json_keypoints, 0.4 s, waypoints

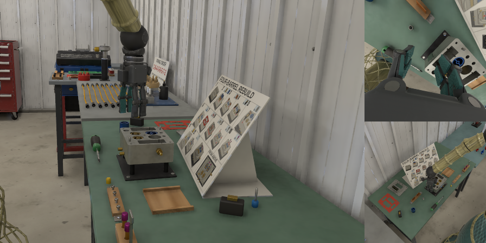R 617 -140 151, -1 -2 -100, 41 -91 1, 60. Base. Camera 447 -1246 413, 29 92 -26, 96 -28 6
{"arm": {"points": [617.5, -138.0, 271.0, 600.0, -103.5, 150.5, 633.1, -176.7, 151.5]}, "base": [0.0, 0.0, 0.000]}

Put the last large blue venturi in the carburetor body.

{"arm": {"points": [620.9, 2.1, 247.5, 603.4, 37.5, 127.3, 636.6, -35.8, 127.8]}}
